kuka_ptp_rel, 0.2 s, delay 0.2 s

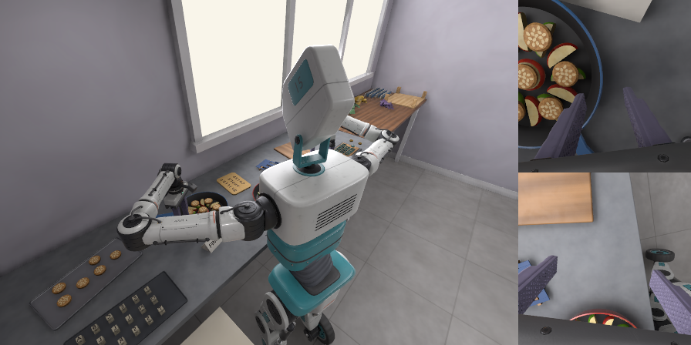R joints 87 80 -72 108 -86 105 126, 389 -423 1038, 1 0 -100, -99 13 -1, 128. L joints 86 67 -87 104 89 -90 -94, 440 353 947, 0 0 -100, -75 66 0, 52. Torso joints 390. Base. Camera -372 480 1718, 69 -45 -57, -55 -84 0

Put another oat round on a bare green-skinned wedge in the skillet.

L: PTP_REL {A1 -0.81, A2 1.82, A3 1.12, A4 -8.28, A5 -0.31, A6 0.01, A7 -7.72}
